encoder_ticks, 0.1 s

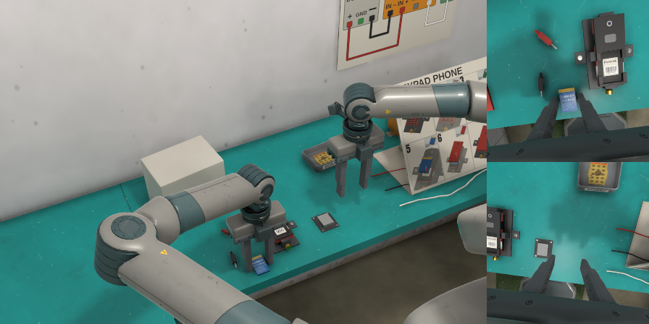R joints 100 22 -96 89 -80 88 -118, 644 -75 94, 0 0 -100, 7 -100 0, 56. L joints 104 41 -112 111 95 -74 72, 568 209 13, 0 0 -100, 7 -100 0, 43. Torso joints 569. Camera -277 481 1097, 73 -22 -65, -33 -94 -6
3189,2300,960,3059,1132,3053,706,56,3236,2511,770,3310,3135,1205,2862,43,569

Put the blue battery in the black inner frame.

3189,2300,960,3059,1132,3053,706,56,3236,2511,771,3308,3136,1204,2861,27,569
